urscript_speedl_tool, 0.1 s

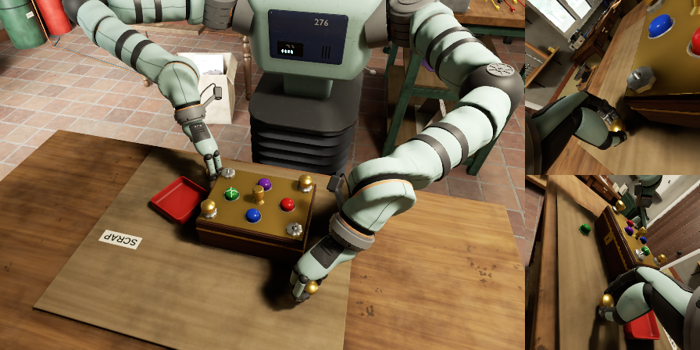R -121 523 547, 0 100 1, 42 0 -91, 17, tips 13 24 104, 20 54 105, 5 54 105. L 69 519 270, 1 100 0, 81 -1 59, 18, tips 13 -24 104, 20 -55 105, 6 -55 105. Base. Camera 558, -1 70 71, 100 2 0

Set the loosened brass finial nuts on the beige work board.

speedl(in_tool([-0.002, 0.000, 0.014, 0.00, 0.00, 0.00]), a=5) # right
rq_move(246) # right
set_thumb([0.000, 0.000, 0.000]) # right
set_index([0.000, 0.000, 0.000]) # right
set_middle([0.000, 0.000, 0.000]) # right
speedl(in_tool([-0.001, 0.002, 0.027, 0.01, 0.01, 0.03]), a=5) # left
rq_move(243) # left
set_thumb([0.000, 0.000, 0.000]) # left
set_index([0.000, 0.000, 0.000]) # left
set_middle([0.000, 0.000, 0.000]) # left
set_base([0.000, 0.000, 0.00])
